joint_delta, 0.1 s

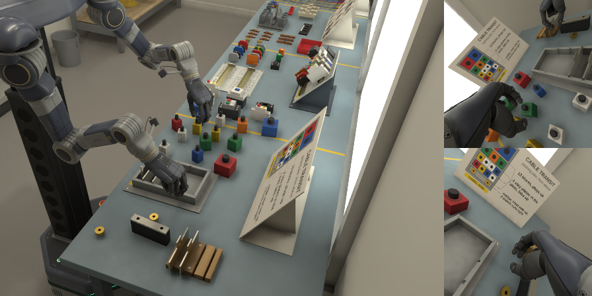R joints -25 18 31 106 -3 -82 -10, 509 -200 112, 3 0 -100, 100 2 3, 15, tips 15 32 125, 24 62 125, 7 62 125, -10 40 66, -21 39 59. L joints 64 40 -81 114 41 -77 5, 447 152 132, 0 0 -100, -86 51 0, 32, tips 15 -23 124, 24 -70 125, 6 -71 125, -10 -40 66, -21 -39 60. Torso joints 637. Base. Camera 877 -953 960, -22 74 -63, 95 32 5

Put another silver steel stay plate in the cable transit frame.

R569568513424505507424501t500500500i500500500m500500500r500500500l500500500 L500500500500500500500501t500500500i500500500m500500500r500500500l500500500 B500500500
